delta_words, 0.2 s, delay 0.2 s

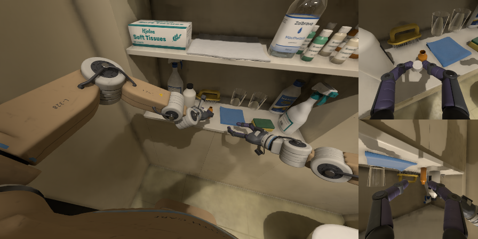R 269 453 366, -40 43 81, -90 0 -44, 42, tips 0 -30 146, 0 29 147. L 137 434 461, 48 50 72, 83 0 -56, 16, tips 0 15 145, 0 -17 146. Camera 524, 0 74 67, 100 0 0

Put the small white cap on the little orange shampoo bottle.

R right 0 open 1t500500500i500500500 L right 12 up 17 near 9 ccw 1 close 15t500486494i500521491
